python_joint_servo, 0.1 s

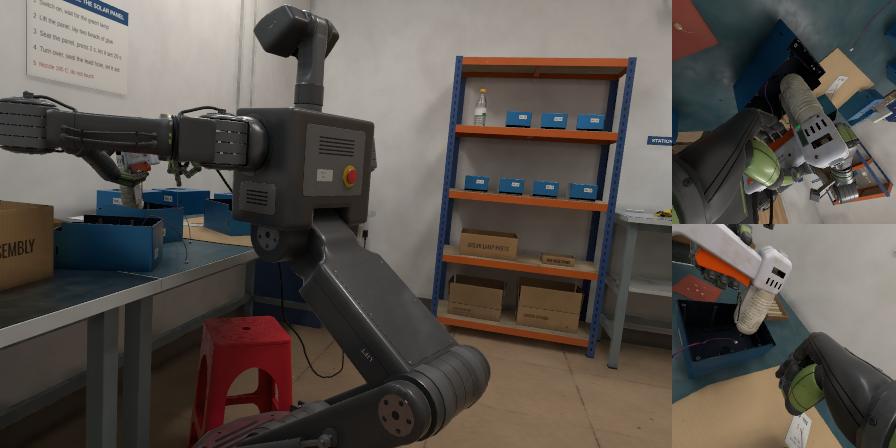R joints 78 30 -60 97 73 -71 12, 533 -27 871, 7 10 -99, 64 76 12, 0, tips 21 44 80, 18 48 124, 6 43 75, -10 40 66, -22 39 60. L joints 90 63 -89 94 151 -65 108, 471 145 929, -2 -98 20, 6 20 98, 51, tips 15 -14 124, 21 -80 126, 4 -80 125, -13 -80 122, -27 -79 109. Torso joints 228. Base. Camera -738 839 965, 61 -78 -12, -78 -62 7
right.servo_j([1.356, 0.528, -1.052, 1.690, 1.274, -1.241, 0.210])
right.gripper.move(0.000)
right.move_thumb(0.021, 0.044, 0.080)
right.move_index(0.018, 0.048, 0.124)
right.move_middle(0.006, 0.043, 0.075)
right.move_ring(-0.010, 0.040, 0.066)
right.move_little(-0.022, 0.039, 0.060)
left.servo_j([1.578, 1.095, -1.554, 1.648, 2.643, -1.135, 1.879])
left.gripper.move(0.051)
left.move_thumb(0.015, -0.014, 0.124)
left.move_index(0.021, -0.080, 0.126)
left.move_middle(0.004, -0.080, 0.125)
left.move_ring(-0.013, -0.080, 0.122)
left.move_little(-0.027, -0.079, 0.109)
torso.move(0.228)
base.move(0.000, 0.000, 0.000)

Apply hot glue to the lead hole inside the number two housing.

right.servo_j([1.356, 0.507, -1.058, 1.680, 1.257, -1.234, 0.221])
right.move_thumb(0.021, 0.044, 0.081)
right.move_index(0.018, 0.047, 0.125)
right.move_ring(-0.010, 0.039, 0.067)
left.servo_j([1.563, 1.096, -1.554, 1.650, 2.641, -1.127, 1.865])
left.gripper.move(0.036)
left.move_thumb(0.015, -0.021, 0.123)
left.move_index(0.021, -0.074, 0.125)
left.move_middle(0.004, -0.075, 0.124)
left.move_ring(-0.012, -0.078, 0.121)
